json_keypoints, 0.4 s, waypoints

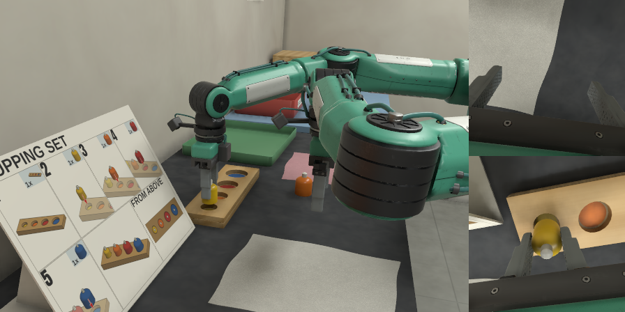R 701 111 68, 0 -1 -100, 0 -100 1, 34. L 449 173 122, 0 -1 -100, 1 -100 1, 110. Base. Camera 387 1045 478, 25 -91 -32, -96 -28 3
{"right": {"points": [701.3, 111.8, 188.3, 701.3, 137.8, 68.0, 701.1, 83.5, 68.5]}, "left": {"points": [448.4, 174.0, 242.4, 449.5, 107.9, 123.0, 448.4, 237.9, 121.8]}, "base": [0.0, 0.0, 0.000]}

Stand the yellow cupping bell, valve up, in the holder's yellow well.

{"right": {"points": [702.8, 112.2, 170.3, 703.3, 135.9, 50.1, 702.9, 86.5, 50.5]}, "left": {"points": [448.5, 172.2, 242.3, 448.3, 107.3, 122.2, 448.3, 237.3, 122.3]}, "base": [0.1, -0.3, 0.000]}
